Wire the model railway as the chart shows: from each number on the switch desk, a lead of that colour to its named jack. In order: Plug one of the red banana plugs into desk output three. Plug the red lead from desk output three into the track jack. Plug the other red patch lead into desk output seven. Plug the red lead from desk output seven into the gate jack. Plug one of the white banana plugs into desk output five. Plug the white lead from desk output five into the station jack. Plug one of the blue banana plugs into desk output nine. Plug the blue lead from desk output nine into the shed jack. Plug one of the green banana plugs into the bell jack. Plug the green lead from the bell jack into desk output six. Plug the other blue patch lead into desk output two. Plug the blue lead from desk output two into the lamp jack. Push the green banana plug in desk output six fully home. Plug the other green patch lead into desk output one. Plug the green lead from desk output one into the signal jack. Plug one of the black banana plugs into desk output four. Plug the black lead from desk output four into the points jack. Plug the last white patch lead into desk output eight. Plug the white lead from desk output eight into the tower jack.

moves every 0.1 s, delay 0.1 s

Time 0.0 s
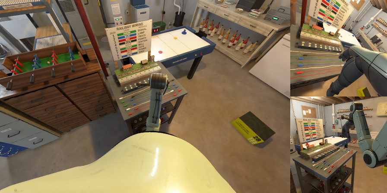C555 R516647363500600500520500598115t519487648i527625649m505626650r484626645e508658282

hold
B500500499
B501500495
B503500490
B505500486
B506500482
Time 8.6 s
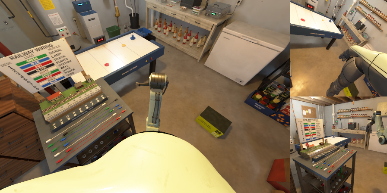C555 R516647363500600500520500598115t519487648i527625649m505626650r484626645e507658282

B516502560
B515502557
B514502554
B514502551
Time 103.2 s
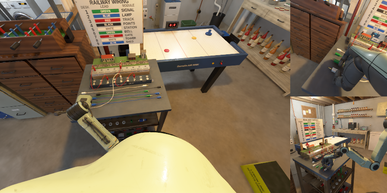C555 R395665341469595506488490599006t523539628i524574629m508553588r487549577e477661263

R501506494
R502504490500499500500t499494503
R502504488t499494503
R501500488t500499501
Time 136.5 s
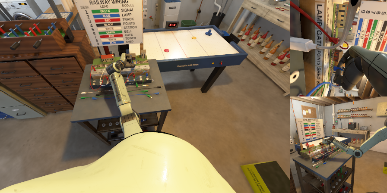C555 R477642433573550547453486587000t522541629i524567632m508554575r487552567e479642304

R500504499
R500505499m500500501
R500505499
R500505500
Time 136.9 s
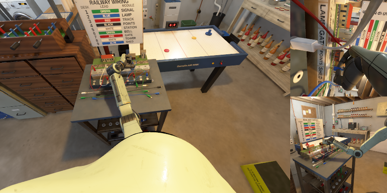C555 R477643433573549547453486587000t522541629i524567632m508554575r487552566e479643304

R500505500
Rt502512495i503488493r500499501
Rt502514494i503486492
Rt503516492i503484490
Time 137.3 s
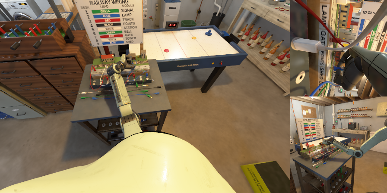C555 R476644433573549548453486587000t522542629i525567632m508555575r487552567e479643304

Rt502517491i501482489
Rt502519489i502480487
Rt503522488i505478486
R501503500t503521489i504479487
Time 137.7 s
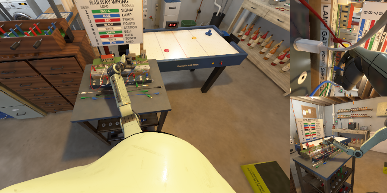C555 R476645433573549547453486587000t522542629i524567632m508555575r487551567e480643303

R501505500i505479486
R501508500t504522488i505478485
R501511500
R501512500500500499500
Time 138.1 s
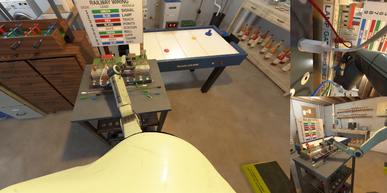C555 R477647433573549547453486587000t522542629i524567632m508555575r487551567e480643303

R501513499
R502515500
R502515502
hold
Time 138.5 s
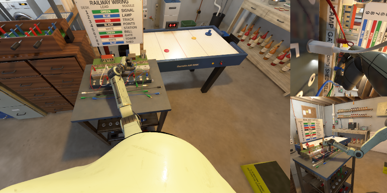C555 R476649434573549548453485587000t520542628i524568632m508555575r487551567e480644303

hold
R501506501
R500501501
R500498501
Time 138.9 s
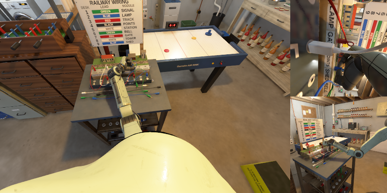C555 R476649434573549548453486587000t520542628i524568632m508555575r487551567e480644303

R500496501
hold
hold
R500501500
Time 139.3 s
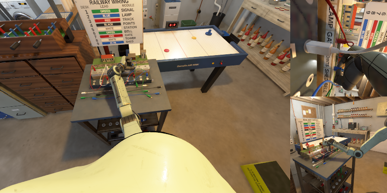C555 R476648433573549547453487587000t521542629i524567632m508555575r487551567e480644303

R500505500t504522488i505478485
Rt503515492i503485490m500499504r500499503
Rt502503498i501499496m500499507r500499506
Rt502494501i499509498m500498510r500496509
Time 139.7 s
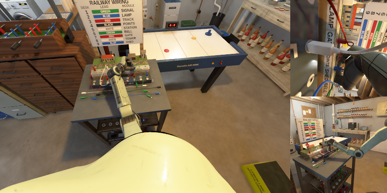C555 R476648434573549548453486587000t521542628i527567632m508554578r487551569e480644303

R500505500t501492501i497510499m500500507r500497508
Rt501492501i498510500m500500507r500499506
Rt500497500i499503501
hold
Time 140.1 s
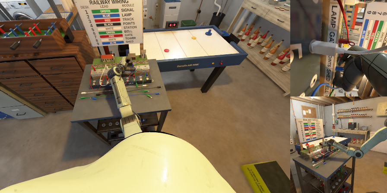C555 R476650433573549547453486587012t522535629i524578630m508553588r487548579e480644302

R499499500500500501500t500501500
R492493496498501506500
R486484492496502511500
R484471491495502513500
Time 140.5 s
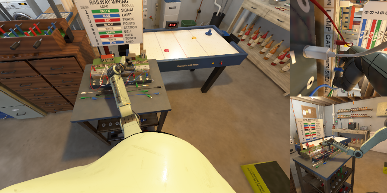C555 R474648432570555546455485588011t522535629i524578631m508553589r487548580e479643303

R485460491495502513500
R484459487495502514500
R482466481495502514500
R476483472495502514500
